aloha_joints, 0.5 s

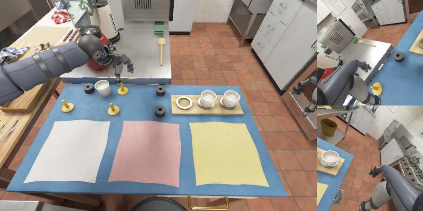R joints 43 99 -49 113 70 -52 41, 460 -501 1032, 0 0 -100, 96 -26 0, 86, tips 15 -4 125, 24 97 126, 6 97 125, -10 40 66, -21 39 60. L joints 78 41 -81 90 63 -58 30, 641 151 989, 0 0 -100, -92 39 0, 84, tips 15 2 125, 24 -96 126, 6 -97 126, -10 -40 66, -21 -39 59. Torso joints 733. Base. Head 0 52. Camera 125 0 1438, 62 0 -79, 0 -100 0
[1.363, 0.707, -1.416, 1.563, 1.105, -1.006, 0.527, 0.87, 0.015, 0.002, 0.125, 0.024, -0.096, 0.126, 0.006, -0.097, 0.126, -0.010, -0.040, 0.066, -0.021, -0.039, 0.059, 0.753, 1.726, -0.861, 1.970, 1.228, -0.908, 0.715, 0.89, 0.015, -0.004, 0.125, 0.024, 0.097, 0.126, 0.006, 0.097, 0.125, -0.010, 0.040, 0.066, -0.021, 0.039, 0.060, 0.733, 0.000, 0.000, 0.000, -0.001, 0.907]

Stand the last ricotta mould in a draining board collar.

[1.345, 0.844, -1.402, 1.473, 1.230, -0.934, 0.315, 0.87, 0.015, 0.002, 0.125, 0.024, -0.096, 0.126, 0.006, -0.097, 0.126, -0.010, -0.040, 0.066, -0.021, -0.039, 0.059, 0.755, 1.726, -0.857, 1.969, 1.230, -0.913, 0.712, 0.89, 0.015, -0.004, 0.125, 0.024, 0.097, 0.125, 0.006, 0.097, 0.125, -0.010, 0.040, 0.065, -0.021, 0.039, 0.060, 0.732, 0.000, 0.000, 0.000, -0.001, 0.904]
